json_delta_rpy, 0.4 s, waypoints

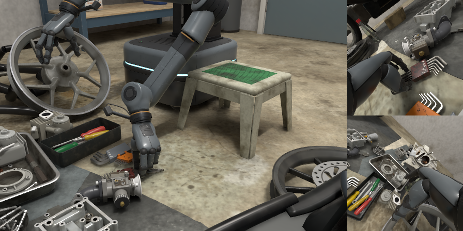R 606 -8 290, 0 0 -100, 100 0 0, 96, tips 17 -13 122, 29 106 124, 6 107 125, -13 40 67. L 616 348 16, 14 -3 -99, -33 -94 -1, 17, tips 17 -23 123, 25 -68 125, 6 -44 66, -13 -41 59. Camera 1140 906 539, -70 -58 -42, -64 77 1

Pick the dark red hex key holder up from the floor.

{"right": {"position": {"x": 0.0, "y": -0.1, "z": 0.1}, "thumb": {"thumb_x": 0.0, "thumb_y": 0.3, "thumb_z": 0.1}, "ring": {"ring_x": 0.2, "ring_y": 0.0, "ring_z": -0.1}}, "left": {"position": {"x": -25.0, "y": 15.5, "z": -0.1}, "rotation": {"roll": 0.2, "pitch": 0.0, "yaw": 0.0}, "grip": 0.02, "thumb": {"thumb_x": 0.0, "thumb_y": -9.0, "thumb_z": -1.0}, "index": {"index_x": 0.0, "index_y": 7.9, "index_z": -2.0}, "middle": {"middle_x": 0.0, "middle_y": -1.0, "middle_z": -2.9}, "ring": {"ring_x": 0.1, "ring_y": -0.8, "ring_z": -1.5}}}
